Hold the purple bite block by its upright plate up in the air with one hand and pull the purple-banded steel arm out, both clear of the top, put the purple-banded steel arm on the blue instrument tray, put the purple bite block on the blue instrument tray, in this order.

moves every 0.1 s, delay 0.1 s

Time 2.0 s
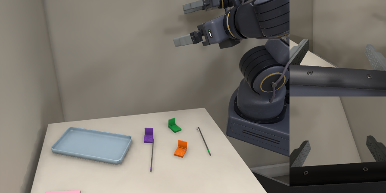C527 R536548524404526509484473405110e658495538 L529545420451537579581484557110e619499416

hold
Le505504494
Le513510485
Le517515479
L501499500e518517477
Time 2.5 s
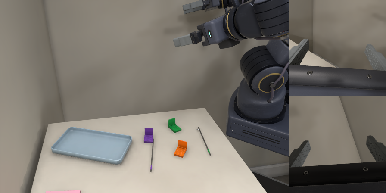C527 R536548524404526509484473405110e658495538 L529545420451537579581484557110e622501413

Le517519476
Le516520476
R501500500500500500460 L500500500500500500460e513520477
R500500497503499499460 L500501499499500500460e507513484
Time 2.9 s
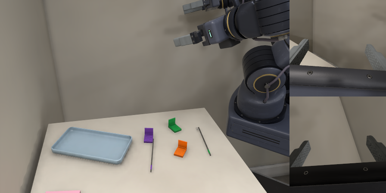C527 R536548524404526509484473405103e658495538 L529545420452537579581484557103e629509403

R499501492506498499460 L499501499499500500460e502504493
R498503485510496498460 L498502498499500499460
R498506479513494497460 L498503498498500499460
R497506475516493496473 L498504497498500499462
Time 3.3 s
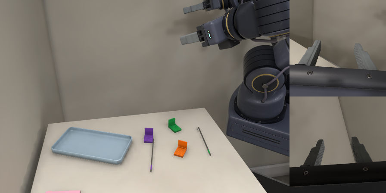C527 R536549520404527508487483402045e656494538 L529545419452539579581484557057e630512399

R497505474517492496500 L498504497498500500500
R497505473517492496500 L497505496498501499500
R497505473518492496500 L497506495497501499500
R497506474518492496500 L496507494496501499500
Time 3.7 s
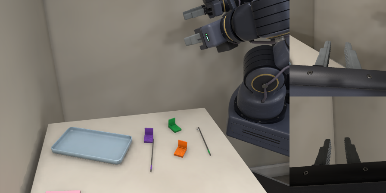C527 R534551509405531504498508400026e651493537 L528547418453541578581485557027e628511398

R497506474517492496500 L496508494496501499500
R498506474517493496500 L496508493496501498500
R498505474517493496500 L496509493496501498500
R498506474517492496500 L495509492496500499500
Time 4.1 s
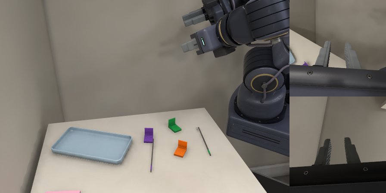C527 R533554498406535503510533406026e644492534 L526551415455547576581487556027e625509397

R497506474517492496500 L495510492495500499500
R497506475517492496500 L495510492495501498500
R497506475517492496500 L495510492495501498500
R497506475517492496500 L495510491495501498500
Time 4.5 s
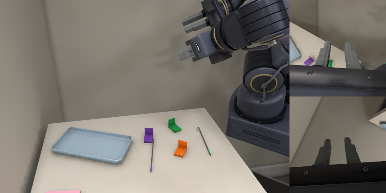C527 R532557487408540501522554419026e637491529 L524555411457553573582488556027e620507396

R497507475517492496500 L495510492495501498500
R497507476517492496500 L495510492495501498500
R496507477517491497500 L495510492495501499500
R496507477517491497500 L495510492495501499500
